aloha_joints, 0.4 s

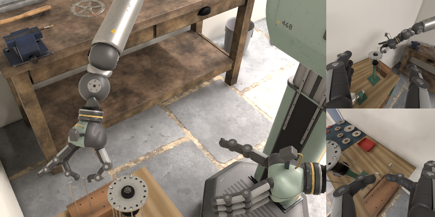R joints 101 24 -131 73 -7 10 -163, 778 -60 1050, 51 55 -66, 73 -68 0, 19, tips 0 -19 129, 23 100 132, 0 18 130, -23 103 129. L joints -47 106 18 130 19 -3 172, 554 175 1193, 68 -70 -20, -71 -70 3, 126, tips 0 76 145, 23 -74 147, 0 -74 147, -23 -74 147. Torso joints 834. Base. Camera 867 410 1761, -40 -57 -72, -83 56 1
[-0.816, 1.852, 0.316, 2.273, 0.332, -0.046, 3.004, 1.00, 0.000, 0.076, 0.145, 0.023, -0.074, 0.147, 0.000, -0.074, 0.147, -0.023, -0.074, 0.147, 1.755, 0.425, -2.292, 1.274, -0.123, 0.177, -2.841, 0.15, 0.000, -0.019, 0.129, 0.023, 0.100, 0.132, 0.000, 0.018, 0.130, -0.023, 0.103, 0.129, 0.834, 0.000, 0.000, 0.000]

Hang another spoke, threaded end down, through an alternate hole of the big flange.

[-0.816, 1.852, 0.316, 2.272, 0.332, -0.046, 3.004, 1.00, 0.000, 0.076, 0.145, 0.023, -0.074, 0.147, 0.000, -0.074, 0.147, -0.023, -0.074, 0.147, 1.754, 0.423, -2.291, 1.269, -0.123, 0.179, -2.841, 0.07, 0.000, -0.014, 0.129, 0.023, 0.103, 0.129, 0.000, 0.013, 0.130, -0.023, 0.102, 0.129, 0.834, 0.000, 0.000, 0.000]
